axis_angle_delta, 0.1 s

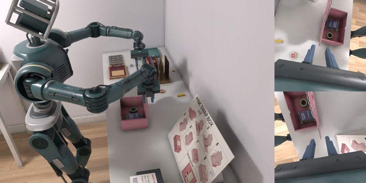R 543 -135 236, 0 25 -97, 100 1 1, 31. L 542 216 226, 0 -55 -84, -100 -1 0, 31. Base. Camera 431 -1210 1027, 4 83 -56, 99 -9 -6

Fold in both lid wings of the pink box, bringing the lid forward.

right position: -0.2 0.8 -3.9; rotation: 0.74 0.62 -0.25 0.5; gripper: 3.0
left position: 0.0 -2.8 -3.4; rotation: 0.09 0.09 -0.99 0.5; gripper: 3.0
base: 0.0 0.0 0.0
